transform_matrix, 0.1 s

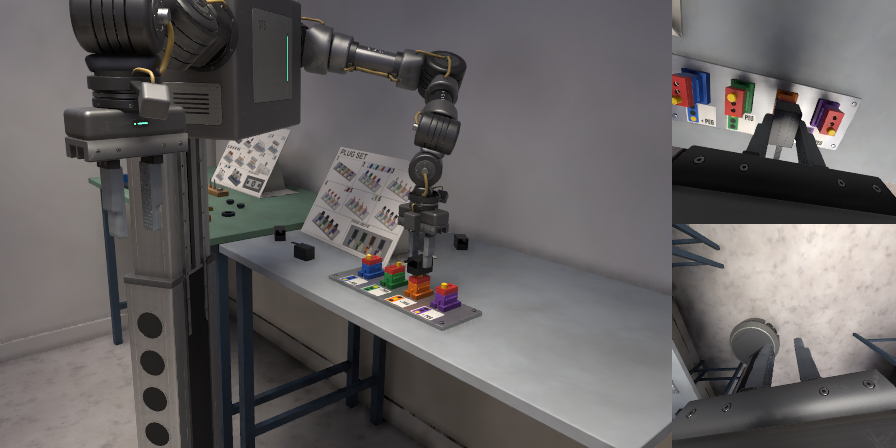R 202 -596 341, 0 1 -100, -44 -90 0, 28. L 435 119 95, 0 1 -100, 80 -59 0, 32. Base. Camera 557 -1112 503, -24 93 -26, 97 26 2
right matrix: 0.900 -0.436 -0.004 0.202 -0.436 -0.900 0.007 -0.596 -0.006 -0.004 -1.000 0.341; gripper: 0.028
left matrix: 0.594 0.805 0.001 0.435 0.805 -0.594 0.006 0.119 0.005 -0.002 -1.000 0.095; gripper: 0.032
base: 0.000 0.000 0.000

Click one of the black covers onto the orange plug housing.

right matrix: 0.900 -0.436 -0.004 0.201 -0.436 -0.900 0.006 -0.596 -0.006 -0.004 -1.000 0.342
left matrix: 0.595 0.804 0.002 0.435 0.804 -0.595 0.005 0.121 0.005 -0.002 -1.000 0.085; gripper: 0.022
